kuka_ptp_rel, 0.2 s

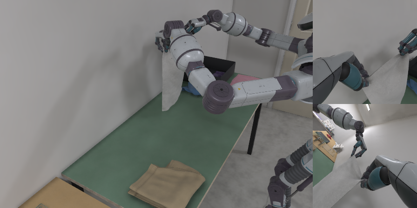R joints 99 40 -58 93 95 -40 -35, 846 -19 1331, 54 41 -73, 15 81 56, 0, tips 23 52 154, 30 69 156, 8 63 155. L joints 106 52 -60 90 83 -62 26, 844 231 1332, 16 -36 -92, -93 25 -26, 0, tips 19 -44 154, 30 -62 155, 4 -59 154. Torso joints 502. Base. Camera 24 1566 1905, 47 -71 -52, -84 -54 -2

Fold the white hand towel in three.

R: PTP_REL {A1 0.01, A2 -2.41, A3 0.67, A4 -4.81, A5 1.85, A6 -0.87, A7 -4.22}
R: GRIP(0.4)
L: PTP_REL {A1 0.93, A2 -2.28, A3 -1.10, A4 -4.53, A5 0.59, A6 0.76, A7 -2.52}
L: GRIP(0.5)
